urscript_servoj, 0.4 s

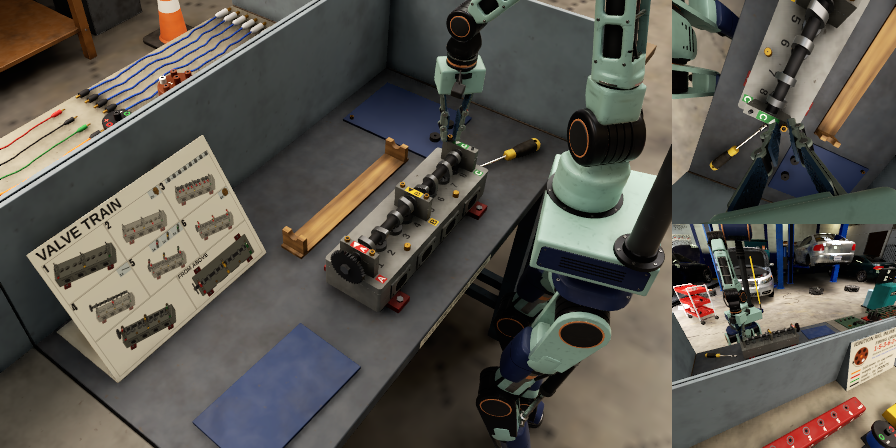R joints 60 11 37 132 -10 40 50, 335 -143 171, 0 1 -100, 91 42 0, 16. Torso joints 435. Base. Camera 159 1109 1140, 24 -65 -72, -94 -34 0
servoj([1.0396, 0.1912, 0.6405, 2.3005, -0.1704, 0.6981, 0.8652])
rq_move(225)
set_torso([0.435])
set_base([0.000, 0.000, 0.0000])

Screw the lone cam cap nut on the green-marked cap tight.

servoj([1.1750, 0.2174, 0.7851, 2.2966, -0.2210, 0.7098, 0.0164])
